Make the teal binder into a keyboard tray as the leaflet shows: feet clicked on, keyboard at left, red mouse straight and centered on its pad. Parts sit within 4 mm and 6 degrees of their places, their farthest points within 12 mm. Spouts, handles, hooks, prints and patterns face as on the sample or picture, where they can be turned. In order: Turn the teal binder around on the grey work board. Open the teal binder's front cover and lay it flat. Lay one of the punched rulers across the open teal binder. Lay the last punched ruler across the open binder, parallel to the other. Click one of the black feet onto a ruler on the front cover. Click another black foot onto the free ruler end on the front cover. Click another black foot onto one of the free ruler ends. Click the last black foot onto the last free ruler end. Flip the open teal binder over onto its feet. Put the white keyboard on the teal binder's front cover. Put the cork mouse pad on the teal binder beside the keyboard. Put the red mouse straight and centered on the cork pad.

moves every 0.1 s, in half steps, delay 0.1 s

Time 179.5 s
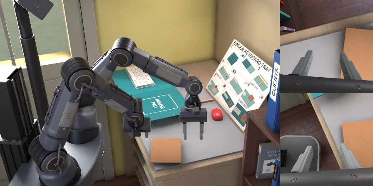C531 R489756586503588547600500494055e447647526 L546757577499597476400500506055e479662597

R499566502 L497566503
R498566501 L496568501
R500550500 L496550501e518524488
R509528498 L487528501e505510489
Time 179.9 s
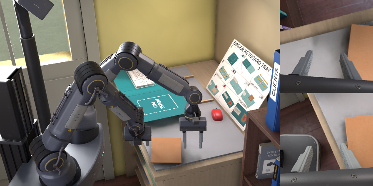C531 R490770587503588547600500494055e457653528 L546770578498597476400500506055e484667597

R517508498 L479508501e495496497
R519500499 L477498500e491488502
R517498498 L479498501
R513498499 L485498500
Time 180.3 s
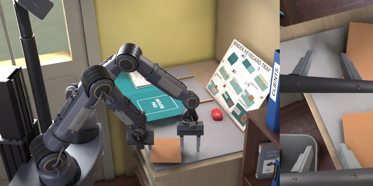C531 R492774586503588547600500494055e461656528 L543774578499597476400500506055e483667596

hold
hold
hold
R509490498 L489492501
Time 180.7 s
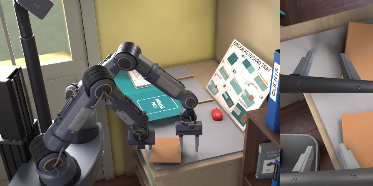C531 R493773587501588547600501495052e462656528 L543774578500597476400502505052e483666596

R509480498 L489482501
R511460499 L489464501
R511444499 L490448499
R509436498 L490438499
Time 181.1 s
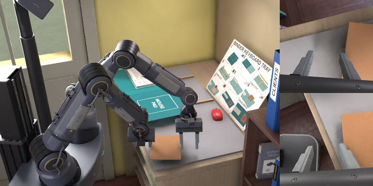C531 R493768587501588547600502495052e459654528 L543768578500597475400502505052e481664597

R509438498 L487442501
R509450498 L489456501
R509468496 L489472501
R511482499
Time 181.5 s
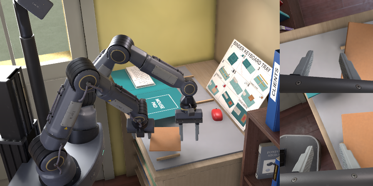C531 R492758587501589546600502495052e450648528 L542758578500597476400502505052e476659599

R511490499
L489500501
hold
hold
B501500507
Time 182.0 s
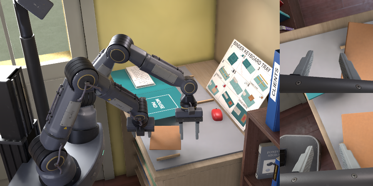C531 R493757587501589547600502495052e449648527 L543757578500597476400502505052e476658599

B503500519
B506500532
B508501544
B510501555
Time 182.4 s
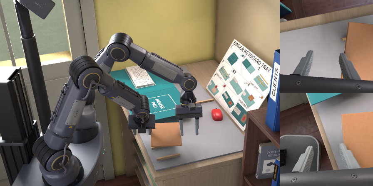C531 R493757593498588547600502502052e452648530 L544757587502597476400502499052e476658602

L489500501 B511501564
B513502571
B513502575
B513502576
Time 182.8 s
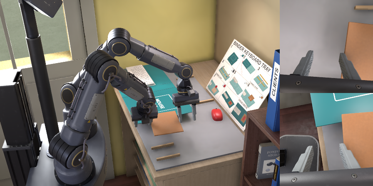C531 R493757610489588545598502521052e464648540 L544757614507597476402502479052e474658616

B513501576
B513501573
B512501568
B511501557
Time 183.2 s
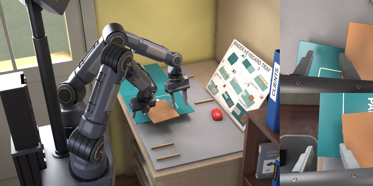C531 R488757629479588541591502542052e476648554 L537757644512597478409502458052e468658630

B509501548
B506501536
B504501523
hold
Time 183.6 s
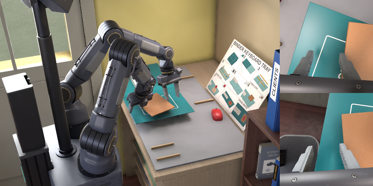C531 R484757639474589539585502553052e482648565 L530757660514597480415502447052e463658639

hold
hold
hold
hold
